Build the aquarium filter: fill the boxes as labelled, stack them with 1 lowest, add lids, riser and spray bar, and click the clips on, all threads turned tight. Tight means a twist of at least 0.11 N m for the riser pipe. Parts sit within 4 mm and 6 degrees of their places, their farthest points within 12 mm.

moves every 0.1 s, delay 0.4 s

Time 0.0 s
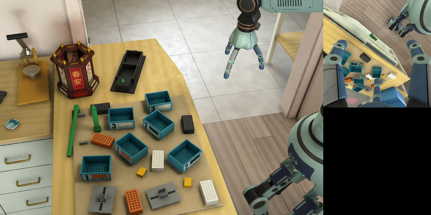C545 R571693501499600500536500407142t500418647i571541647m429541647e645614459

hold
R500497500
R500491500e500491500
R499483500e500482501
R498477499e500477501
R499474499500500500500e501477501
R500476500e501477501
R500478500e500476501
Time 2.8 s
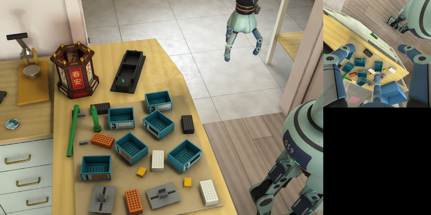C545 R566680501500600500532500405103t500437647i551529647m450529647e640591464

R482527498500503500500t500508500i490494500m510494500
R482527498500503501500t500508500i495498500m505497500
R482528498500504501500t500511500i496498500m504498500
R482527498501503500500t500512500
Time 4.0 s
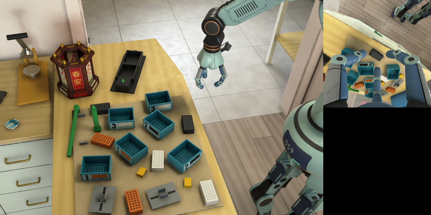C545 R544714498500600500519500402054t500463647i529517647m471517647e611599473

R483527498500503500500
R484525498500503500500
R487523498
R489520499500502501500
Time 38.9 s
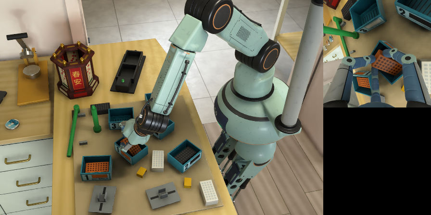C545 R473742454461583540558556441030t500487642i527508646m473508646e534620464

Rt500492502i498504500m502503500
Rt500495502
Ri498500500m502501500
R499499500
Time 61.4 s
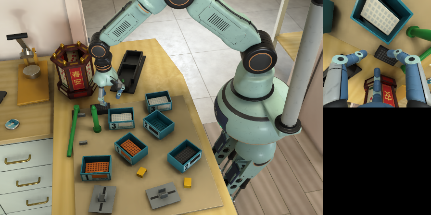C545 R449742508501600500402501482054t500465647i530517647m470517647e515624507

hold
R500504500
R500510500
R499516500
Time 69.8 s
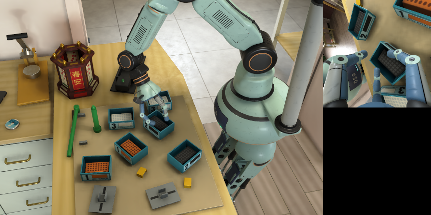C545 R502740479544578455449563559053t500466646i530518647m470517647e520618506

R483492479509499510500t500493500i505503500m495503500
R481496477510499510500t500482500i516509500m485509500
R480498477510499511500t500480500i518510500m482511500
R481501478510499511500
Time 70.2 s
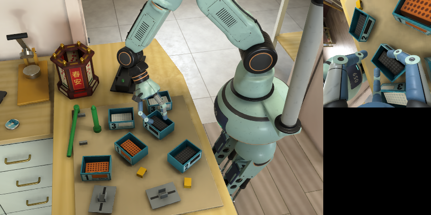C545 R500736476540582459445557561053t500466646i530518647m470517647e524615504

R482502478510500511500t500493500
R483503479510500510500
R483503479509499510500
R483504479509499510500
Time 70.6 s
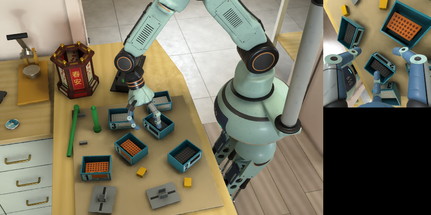C545 R491735467527593473437538567087t500448647i544526647m456525647e529611496

R483504480509499510500
R485506482508499509500
R488506485507499507500
R493506491504500505500
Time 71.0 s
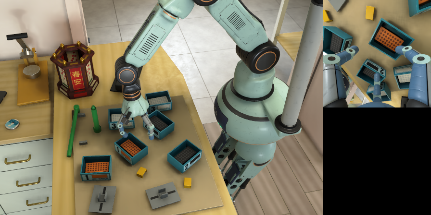C545 R483736458513598487432518571096t500444647i548528647m452528647e530612488

R497506496502500503500
hold
R500501500
hold
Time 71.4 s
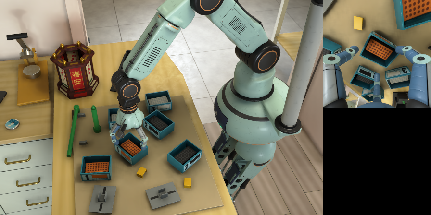C545 R476739451501600499430502571096t500444647i548528647m451528647e530615481

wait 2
R501505499
R502511498
R501516499
R501519500
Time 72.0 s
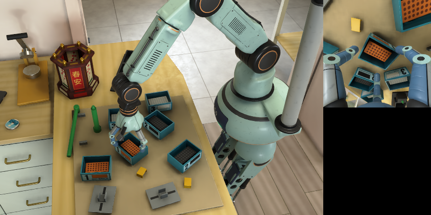C545 R476740450500600500430500571096t500444647i548528647m451528647e529615479

R500516500
R500510500
R500505500
hold
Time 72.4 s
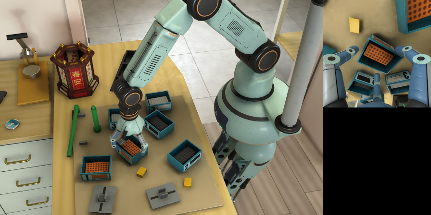C545 R476745450500600500430500571096t500444647i548528647m451528647e528618478

hold
Rt500507500i495497500m505497500
Rt500513500i490494500m510494500
Ri490494500m510494500
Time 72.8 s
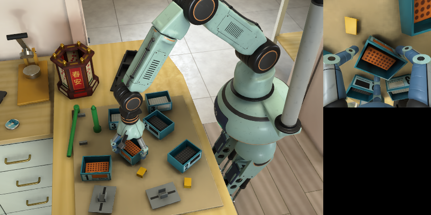C545 R477749450500600500430500571096t500444647i548528647m451528647e525620477

Ri501500500m500501500
Rt500503499i493497499m507497499
Rt500508498i486492498m514492498
Rt500511498i479489497m520488497
Rm519490497
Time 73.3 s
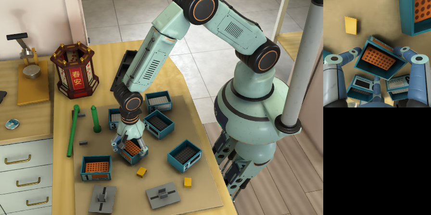C545 R477749450500600500430500571084t500452647i544525647m456525647e525620477

Ri481492497
Rm519492497
hold
R500499500
R500494500
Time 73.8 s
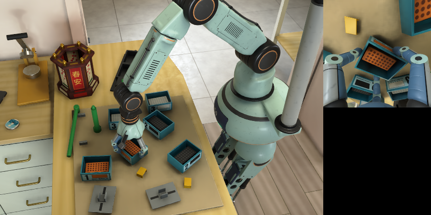C545 R477749450500600500430500571080t500454646i543524646m456524646e525620477

R500486501
R500473505500501500500
R498463512500503500500i481493497m520493497
R496464528500507500500
R494469545500511499500
R493482556500513499500
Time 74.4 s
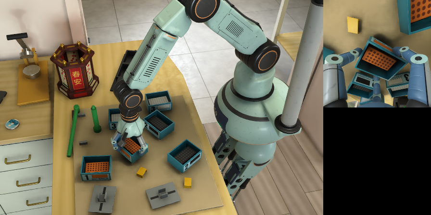C545 R477745450500600500430500571080t500454646i543524646m456524646e527619478

R493494560501515500500
R493500563501516500500
R492502563500515500500
R492502565501515500500i480494497m520493497
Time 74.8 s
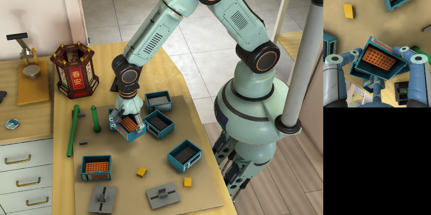C545 R475731465500600499439501579080t500454646i543524647m457524646e533610487

R492502565501515500500
R493502563501515500500
R493503563501516500500
R492503562501515500500
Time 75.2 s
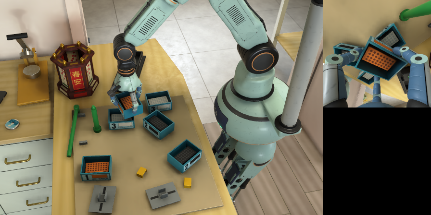C545 R471731493500600499459501591080t500454646i543524647m457524646e533608499

R492502561501514500500
R494502555501513500500
R494501548501512500500m521494497
R495502541501510500500
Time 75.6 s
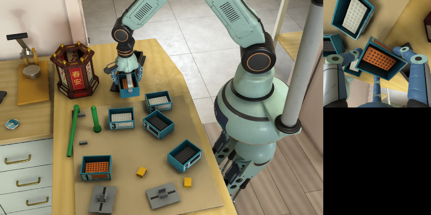C545 R468732521500600499482501598080t500455646i543525647m457524647e531609511

R495503539501509501500
R495504538501509501500
R496505535501509500500
R497506525501506500500
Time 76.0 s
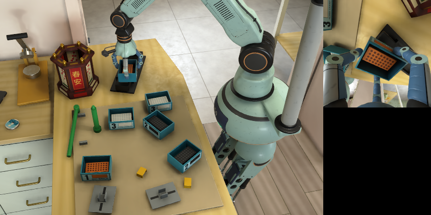C545 R466733544501600499501501600080t500455646i543525647m457525647e528613522

R498507514500503500500
R499506505
R500505501501501500500t500508499i479494497
hold
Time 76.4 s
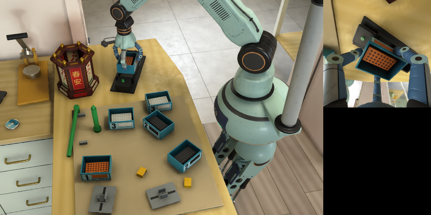C545 R464735560500600500514500599080t500455646i543525647m457525647e525618531

hold
R501500500
hold
hold
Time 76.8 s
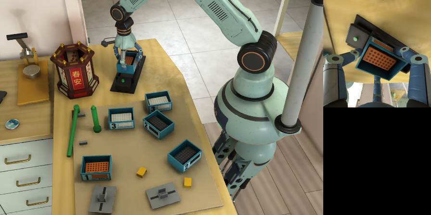C545 R463738563500600500517500599080t500455646i543525647m457525647e524620533

hold
R498502500
R496506500501499500500
R496510500
R498512500
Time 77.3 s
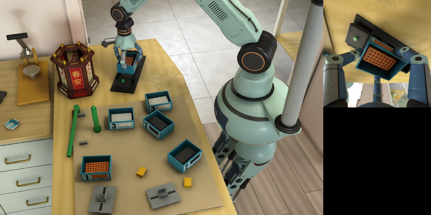C545 R464738563500600500517500599080t500455646i543525647m457525647e523620533

R499511500
R500507500
hold
hold
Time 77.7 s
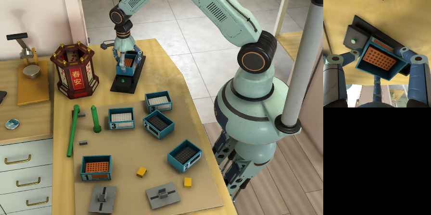C545 R462741563500600501516499599080t500455646i543525647m457525647e522622533

hold
R500500500t500503500i489497499m511497499
Rt500501500i500500501m500500501
Rt500498500i502501500m498501500
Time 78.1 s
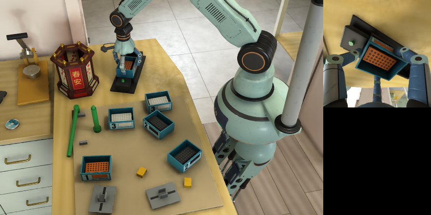C545 R462744563500600501516499599080t500455646i543525647m457525647e520624534

Rt500496500i503502500m497502500
Rt500490500i505503500m495503500
Rt500492500i504502500m496502500
Ri501500500m499500500
Rt500499500i499499499m501499499
hold
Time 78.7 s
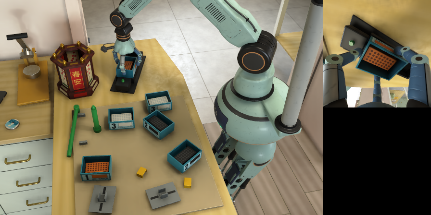C545 R462744563500600501516499599086t500453647i545527647m454527647e520624534

Rm501499500
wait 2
R500494500t500491500i508505500m492505500
R500487500
R502481500501500501500i507504500
R506479499503500503500t500497500
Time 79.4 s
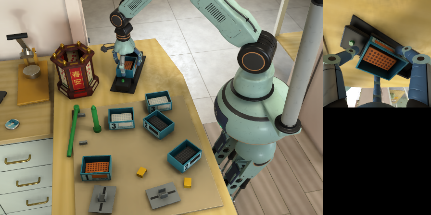C545 R462744563500600501516499599093t500445647i547527646m452527647e520624534

R515486496506500508500
R524496493509500512500
R529505492511500514500
R527511492510500513500
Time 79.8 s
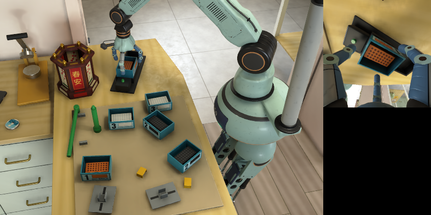C545 R462739563500600502516498599110t500437647i554532647m445531647e523621533

R516519494506500508500
R506526497
R500523500
R500517500500500500500
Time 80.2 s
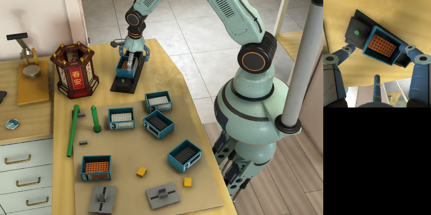C545 R471736561483598514517488598112t500436647i555532647m445532647e533610527

R500509500
hold
hold
hold
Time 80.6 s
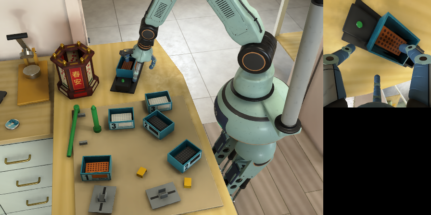C545 R475746559477595519518485597112t500436647i555532647m445532647e531612527

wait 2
R500501500
hold
R500501501
R500501502
R500501502
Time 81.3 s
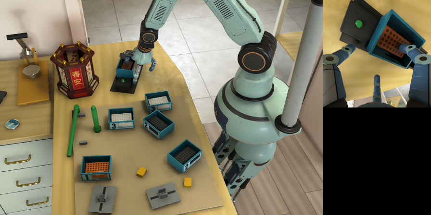C545 R475748559476595520518485597112t500436647i556532646m445532647e529613528

R501501502
Ri499500501
hold
R500501500
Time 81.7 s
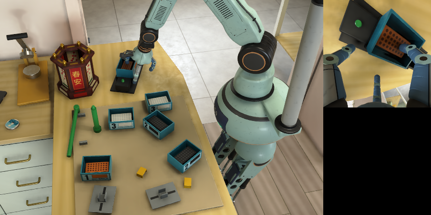C545 R475748560476595520518484597112t500436647i556532646m445532647e529613528

hold
Ri498500500
R500500500
Ri497500500
R500498500
R500496500
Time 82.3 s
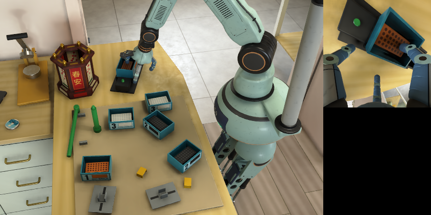C545 R476748560476595520518484597112t500436647i557532647m445532647e529613528

R500496500i499500500
Ri501500500
hold
hold
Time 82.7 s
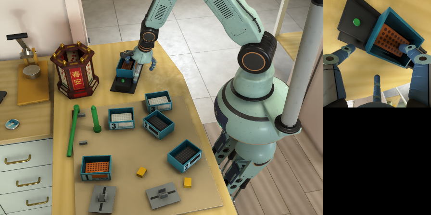C545 R476747560476595520518484597111t500436647i555532647m445532647e530613528

hold
R499502498
R499504496
R500503497
hold
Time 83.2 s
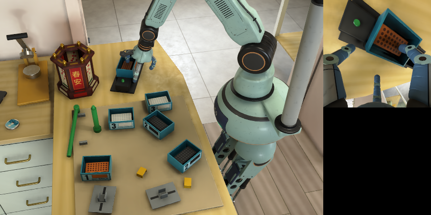C545 R476746560476595520518485597111t500436647i555532647m445532647e530613528

hold
hold
R500501500
hold
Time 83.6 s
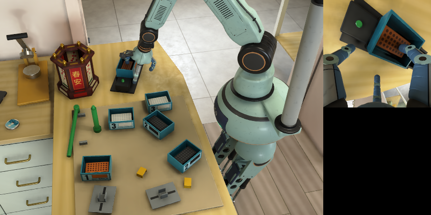C545 R475748559476595520518485597112t500436647i555532647m445532647e529613528

R500501500
hold
R500501501
R500501502
R500501502
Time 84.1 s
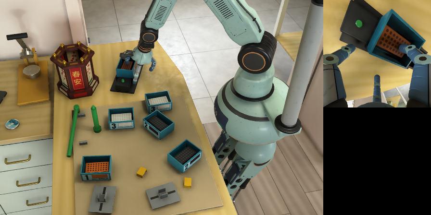C545 R475748559476595520518485597112t500436647i555532647m445532647e529613528

R500501502500500500500
hold
hold
hold
